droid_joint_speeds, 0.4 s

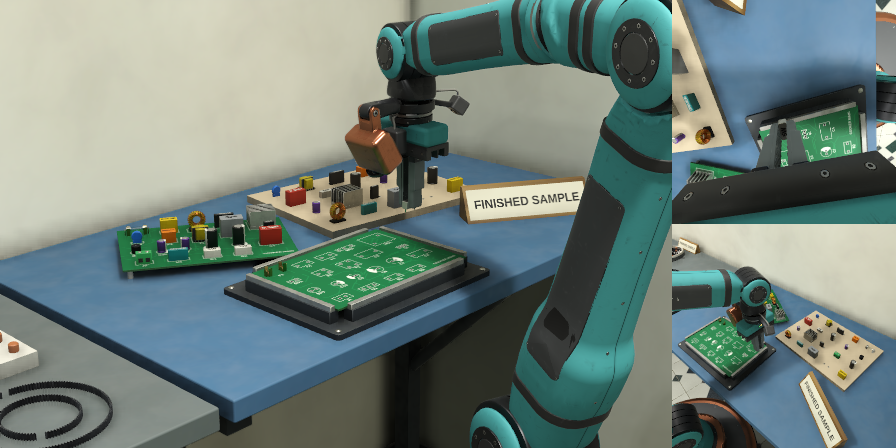R joints 24 -25 129 0 76 -106, 367 -137 86, 0 -1 -100, -99 14 -1, 9. Base. Camera -585 1161 601, 61 -72 -33, -77 -64 -1

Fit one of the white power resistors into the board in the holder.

[-0.63, -0.34, 0.19, -0.01, 0.15, 0.54, 0.94, 0.000, 0.000, 0.000]
